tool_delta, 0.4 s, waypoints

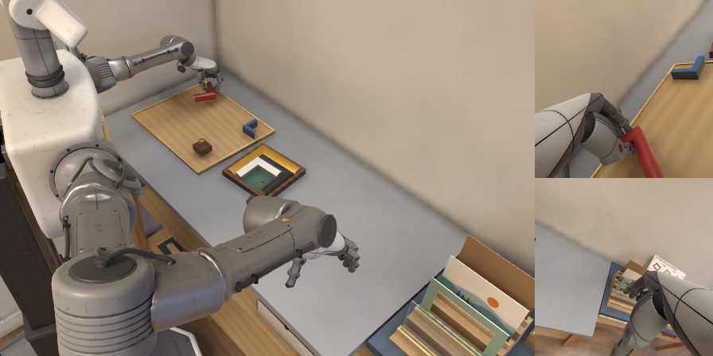R 109 817 598, 0 100 0, 91 0 42, 104, tips 9 -10 133, 25 112 135, 6 113 135, -11 113 131. L -197 1123 1660, 8 100 3, -95 8 -31, 15, tips 16 -34 134, 26 -64 136, 7 -65 135, -11 -45 63. Base. Camera 1194, 1 69 72, 100 -1 0

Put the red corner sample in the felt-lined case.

R499500500500500500500i500500500m500500500 L591498470500505556486t502478492i498512496m499509496r500499497 B500500500
